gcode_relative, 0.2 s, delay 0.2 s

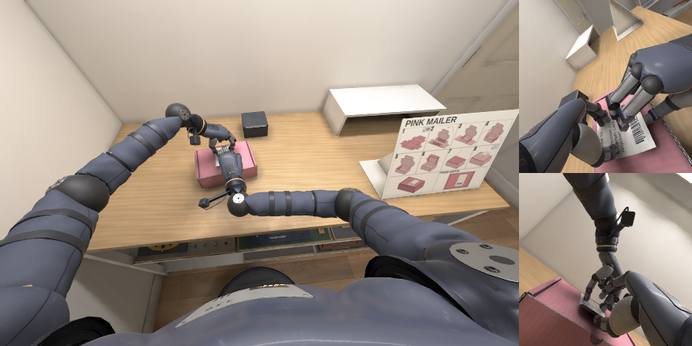R 561 42 903, 77 8 -64, 63 6 77, 28, tips 15 23 125, 24 66 126, 7 67 125, -10 40 66, -21 39 59. L 625 45 888, 1 -2 -100, -27 96 -2, 40, tips 15 -20 124, 24 -74 125, 6 -75 125, -10 -40 66, -21 -39 59. Base. Head -10 55. Camera 120 -14 1412, 57 -10 -81, -18 -98 0

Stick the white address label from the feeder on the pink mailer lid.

T1 G91 G1 X-6.7 Y-5.7 Z26.0 A0.0 B0.2 C0.0 S24.6
T1 M100 (thumb) -0.3 1.7 -0.8
T2 G91 G1 X0.0 Y0.0 Z0.0 A0.0 B0.0 C0.0 S46.8
T2 M100 (middle) 0.2 1.2 -0.3
M100 (base) 0.0 0.0 0.1
